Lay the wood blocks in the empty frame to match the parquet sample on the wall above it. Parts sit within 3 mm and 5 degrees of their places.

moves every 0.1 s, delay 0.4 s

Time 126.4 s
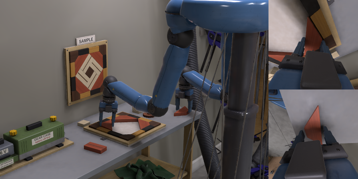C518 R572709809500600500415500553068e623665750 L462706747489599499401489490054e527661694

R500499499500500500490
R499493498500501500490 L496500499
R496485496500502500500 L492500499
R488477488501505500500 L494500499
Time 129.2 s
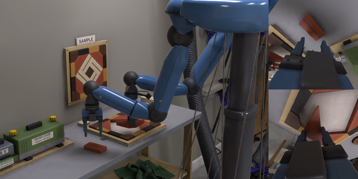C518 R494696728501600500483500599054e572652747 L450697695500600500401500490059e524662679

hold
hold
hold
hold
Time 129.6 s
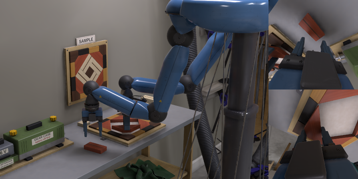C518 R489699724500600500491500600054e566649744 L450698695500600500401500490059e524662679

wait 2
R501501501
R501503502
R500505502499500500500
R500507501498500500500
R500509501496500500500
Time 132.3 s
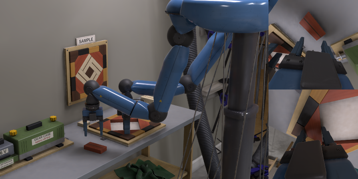C518 R489705724501600492491508599059e567649746 L451697696500600500400500491063e525662679

R532495539502500500500 L522499547501508500500
R534499542 L522499546501508500500
R534500541 L522499546500507500500
R533501541 L521500546500507500500
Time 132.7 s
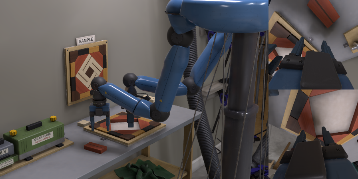C518 R495698732499600498490502600059e571652747 L459697713500600500400500502063e528663682

R533501541 L521500545501507500500
R533500541 L521500545501507500500
R534500541 L521499546501508500500
R533501541501500500500 L522499546500508500500
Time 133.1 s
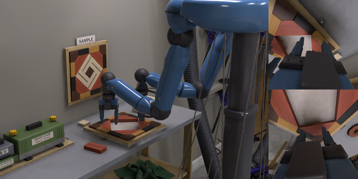C518 R508697748499600499490501600059e585659754 L467697731500600499401500512063e529662688

R533501541501500501500 L522499546500507500500
R533500541 L521499545501507499500
R533500541501501500500 L521499545501507499500
R533500541502501500500 L522499545501508500500
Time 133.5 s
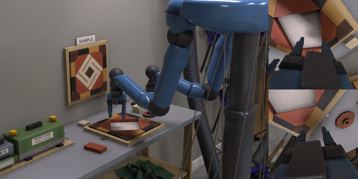C518 R524697768499600499490501600059e599663759 L477697754499600500403499525063e528661695

R533500541 L522500545500508500500
R532500540 L521500546500507500500
R530500538 L521499546501507500500
R525500531 L521499545501507500500
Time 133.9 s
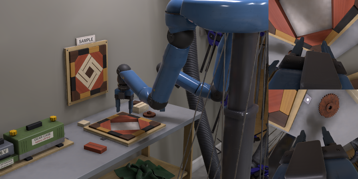C518 R539697786498600500491500600059e609665760 L487697774500600500406500535063e527657707

R519500523 L521499545501507500500
R511500514 L521499544501508500500
R505500507 L520499541501508500500
L516498534500507500500
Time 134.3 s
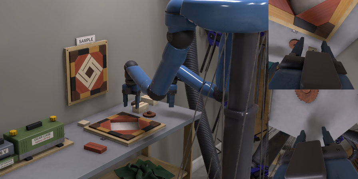C518 R552697803498600501491499600059e615665759 L496697795500600500411500546063e527650720

R500500501 L512499525500505500500
L507499515501504500500
L503499507
hold
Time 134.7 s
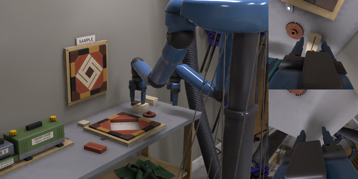C518 R557697809498600501491499600059e615665759 L505697814500600500417500556063e528639736

L500500500
hold
hold
hold
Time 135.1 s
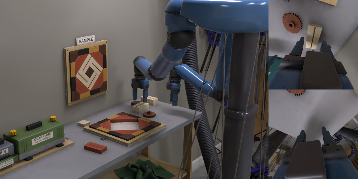C518 R557697809498600501491499600059e615665759 L508697820500600500420500560063e529631743

hold
hold
L499500500
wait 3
L501504500
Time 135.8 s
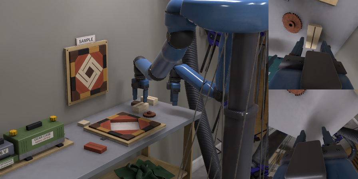C518 R557697809498600501491499600059e615665759 L508697820500600500420499560063e529631743

L502509500500501499500
L502512500
L501513500
L501510500
L501506500
